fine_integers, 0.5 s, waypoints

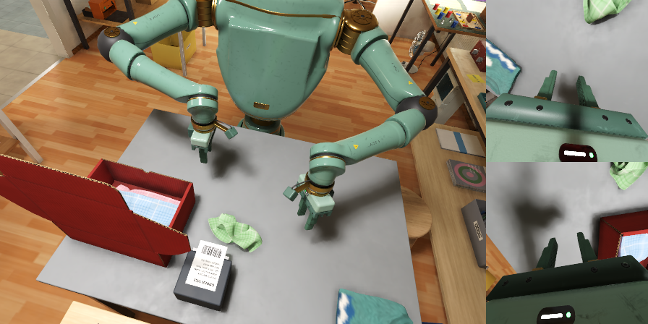R 437 -123 133, 1 0 -100, 100 5 1, 39. L 570 208 120, 21 3 -98, -87 -45 -20, 39. Base. Camera 943 77 784, -61 -10 -79, -23 97 6
43719,-12283,13342,21611,22705,21,3891,57021,20772,11983,-25519,15691,-2561,3896,0,0,0

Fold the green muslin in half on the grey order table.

46598,-10383,13432,27171,15711,297,3591,57032,20767,11976,-25521,15693,-2562,3896,1,20,-2
